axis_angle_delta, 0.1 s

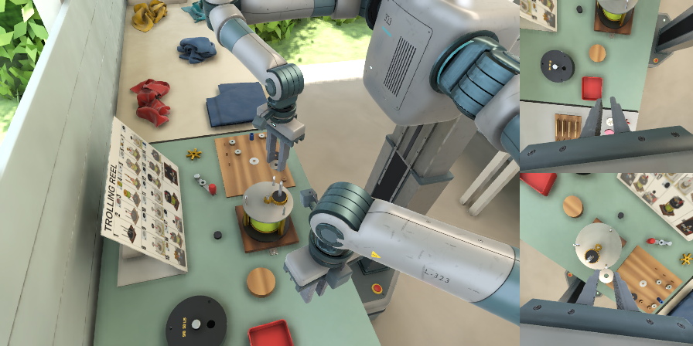R 416 45 224, 0 -1 -100, 48 -88 1, 32. L 452 431 265, 0 0 -100, -97 -25 0, 19. Base. Camera 626 639 874, -18 -65 -74, -97 23 3

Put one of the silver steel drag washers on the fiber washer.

right position: -0.2 4.8 1.3; rotation: 0.98 -0.19 0.04 0.3; gripper: 0.0
left position: 0.0 0.0 0.0
base: 0.0 0.0 0.0
